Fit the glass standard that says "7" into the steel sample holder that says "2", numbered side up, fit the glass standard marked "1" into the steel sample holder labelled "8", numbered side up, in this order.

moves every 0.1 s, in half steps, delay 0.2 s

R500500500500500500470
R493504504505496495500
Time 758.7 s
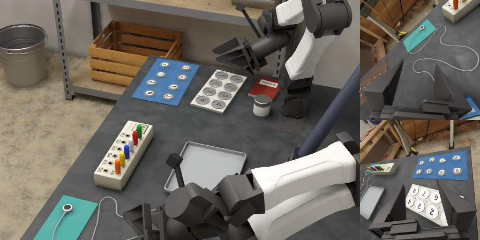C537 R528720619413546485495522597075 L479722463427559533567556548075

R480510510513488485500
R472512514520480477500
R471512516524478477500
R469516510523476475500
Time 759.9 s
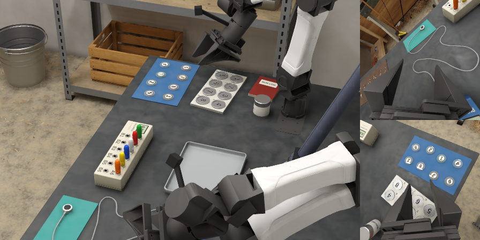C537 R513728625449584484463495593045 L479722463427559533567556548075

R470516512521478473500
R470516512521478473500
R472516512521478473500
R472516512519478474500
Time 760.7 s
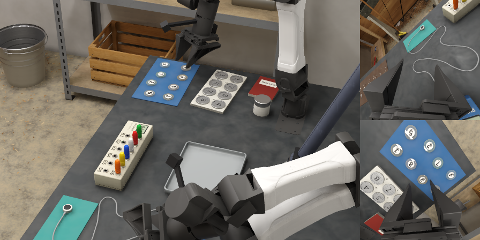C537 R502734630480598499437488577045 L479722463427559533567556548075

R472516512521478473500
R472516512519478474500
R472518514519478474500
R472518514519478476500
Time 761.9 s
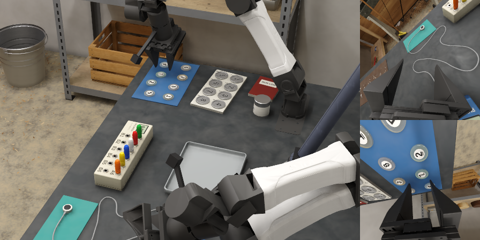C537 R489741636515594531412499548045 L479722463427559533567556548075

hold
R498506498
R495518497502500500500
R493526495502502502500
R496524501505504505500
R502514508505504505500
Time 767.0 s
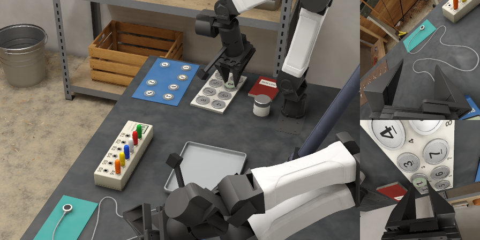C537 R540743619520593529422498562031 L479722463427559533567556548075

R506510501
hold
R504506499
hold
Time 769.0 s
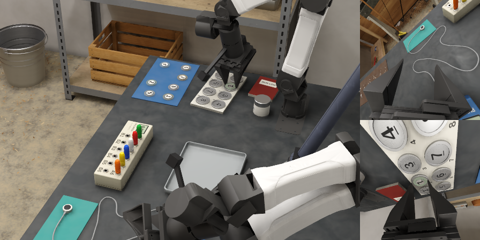C537 R540744618520593529421498561035 L479722463427559533567556548075

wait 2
R487480497500494502510
R472462492500488502500
R442460486501484504500
R418474478501480504500
R403488473498478502500
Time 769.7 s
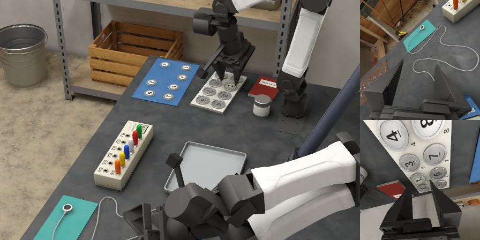C537 R535739617517594531417497556045 L479722463427559533567556548075

R396492473500478502500
R393496469500476502500
R399502468500474502500
R406508469500476500500
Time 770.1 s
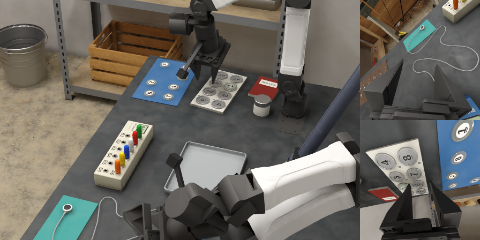C537 R515737612510594533410495543045 L479722463427559533567556548075

R412510471500478500500
R424514477500482500500
R439520482500484500500
R459520488500488500500
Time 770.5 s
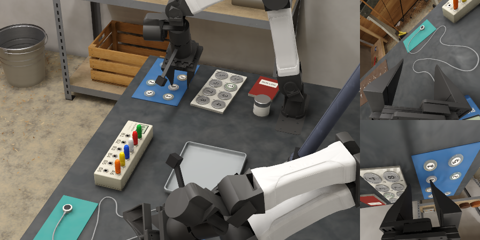C537 R498739606505594534405494529045 L479722463427559533567556548075

R474516493500492500500
R483512495500494500500
hold
R491506496
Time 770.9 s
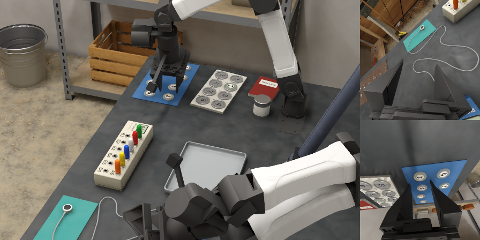C537 R493742605503594534403494524045 L479722463427559533567556548075

hold
R493502497
hold
R496504499
R501512506500500500500
R506520511502500498500
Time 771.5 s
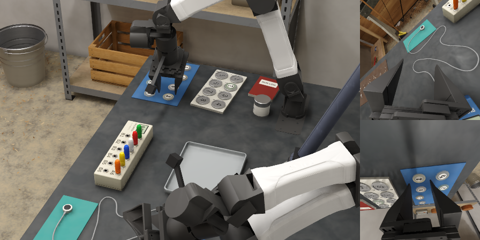C537 R492742605502594534403494524045 L479722463427559533567556548075

R510524510
R510522508502502498500
R508520507
R508516507
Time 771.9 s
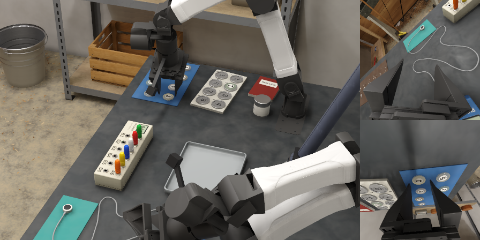C537 R493745606502594535403493524045 L479722463427559533567556548075

hold
hold
hold
R505508505500500498497
R505508505500500498496
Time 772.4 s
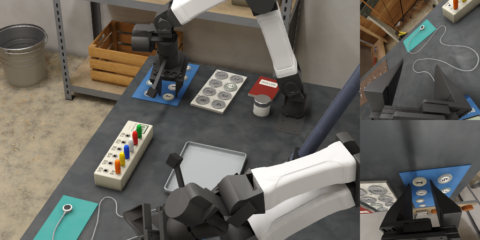C537 R493746606502594535403493524045 L479722463427559533567556548075

hold
R504506501500500498497
hold
R502506502500500498497
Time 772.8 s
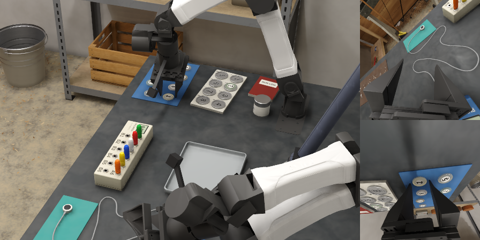C537 R493746606502594534403493524038 L479722463427559533567556548075

hold
R502506502500500498497
hold
R502506502500500498497
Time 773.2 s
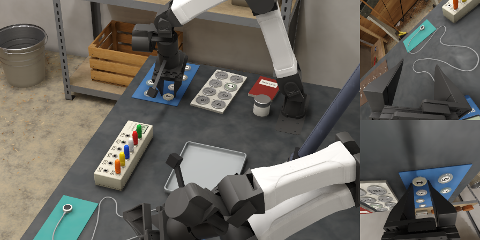C537 R493746606502594534403494524032 L479722463427559533567556548075

hold
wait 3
R504482497500500500500
R509458494500500502500
R537452490500500502500
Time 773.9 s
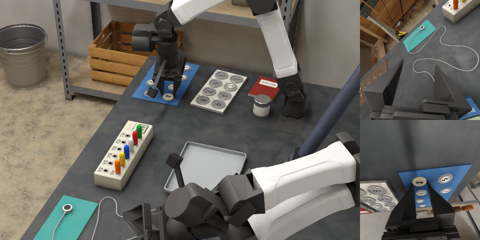C537 R494746606503594534403494524031 L479722463427559533567556548075

R562458483
R576476480
R578492482
R570508485502500500500
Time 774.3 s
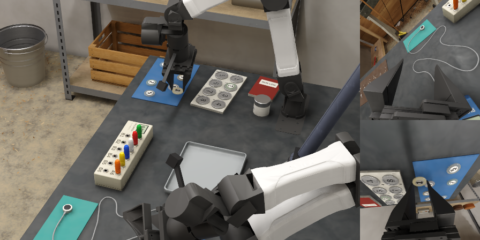C537 R506739603502594534403493524031 L479722463427559533567556548075

R557514488
R539514492
R523510495
R512506498
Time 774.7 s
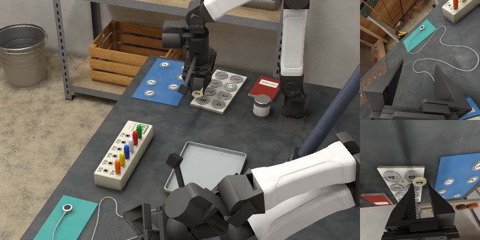C537 R516741601503594535403494524031 L479722463427559533567556548075

R508502498
hold
hold
hold
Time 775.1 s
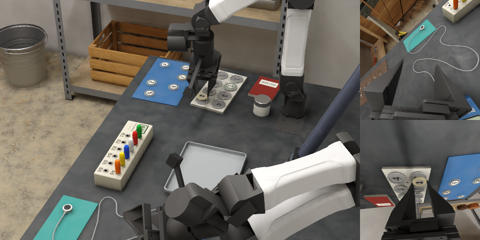C537 R517742601503594535403494524031 L479722463427559533567556548075

R502502498501500504500
R501506496
R501508496499500504500
hold
R502506498498500500500
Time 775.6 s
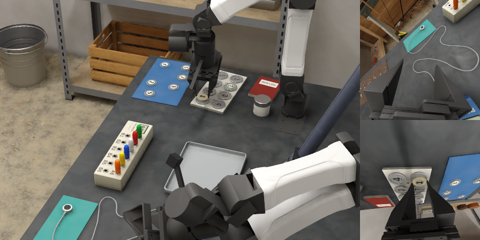C537 R518743601502594535403493524031 L479722463427559533567556548075

R504508497500500498500
R505510495
R505512497
hold
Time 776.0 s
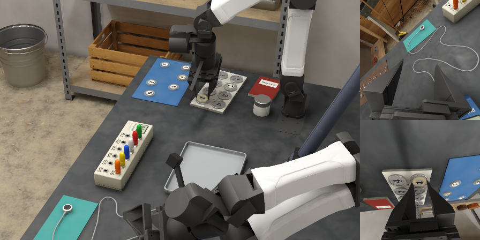C537 R518744600501594534403492524031 L479722463427559533567556548075

hold
hold
R500502500500500500504
R498498502500500502500
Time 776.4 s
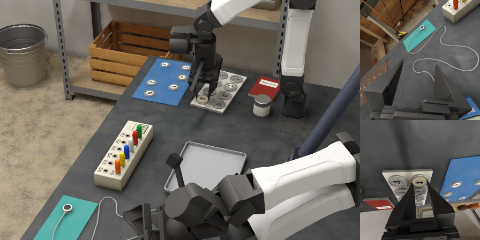C537 R518744600501594534403493524031 L479722463427559533567556548075

R498498500
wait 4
R496478499500500502510
R496458499
R493436495501500504500
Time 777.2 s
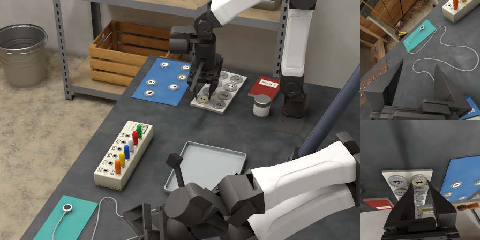C537 R518744601501594534403492524035 L479722463427559533567556548075

R492424491
R494422489
R498428488
R500440490
